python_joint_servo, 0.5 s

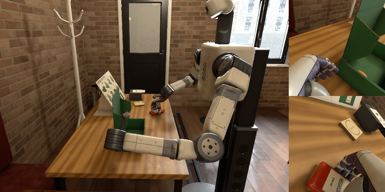R joints -11 55 -27 126 2 -90 100, 358 -360 816, 0 0 -100, 59 -80 0, 53, tips 16 13 124, 21 81 125, 4 81 125, -13 81 121, -27 80 109. L joints 28 37 -16 76 92 -82 -12, 532 236 917, -44 -58 -69, -83 55 7, 81, tips 15 1 124, 21 -95 126, 4 -95 125, -13 -96 122, -27 -93 108. Torso joints 759. Base. Camera 418 993 1413, 2 -94 -33, -100 -2 0
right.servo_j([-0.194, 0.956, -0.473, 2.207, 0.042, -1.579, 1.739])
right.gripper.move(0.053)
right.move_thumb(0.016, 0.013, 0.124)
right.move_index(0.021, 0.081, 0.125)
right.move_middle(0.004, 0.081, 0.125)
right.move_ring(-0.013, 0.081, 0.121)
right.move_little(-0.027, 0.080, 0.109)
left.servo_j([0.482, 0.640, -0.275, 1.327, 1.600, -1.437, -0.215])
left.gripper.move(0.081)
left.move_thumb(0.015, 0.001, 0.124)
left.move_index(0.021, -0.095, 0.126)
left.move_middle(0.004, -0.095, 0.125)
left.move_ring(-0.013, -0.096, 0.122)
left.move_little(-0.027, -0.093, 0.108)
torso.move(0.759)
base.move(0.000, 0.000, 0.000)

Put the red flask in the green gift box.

right.servo_j([-0.190, 0.982, -0.435, 2.271, 0.085, -1.635, 1.726])
right.gripper.move(0.038)
right.move_thumb(0.016, 0.031, 0.122)
right.move_index(0.021, 0.072, 0.125)
right.move_middle(0.004, 0.075, 0.124)
right.move_ring(-0.013, 0.079, 0.121)
right.move_little(-0.027, 0.079, 0.110)
left.gripper.move(0.082)
left.move_little(-0.028, -0.096, 0.106)
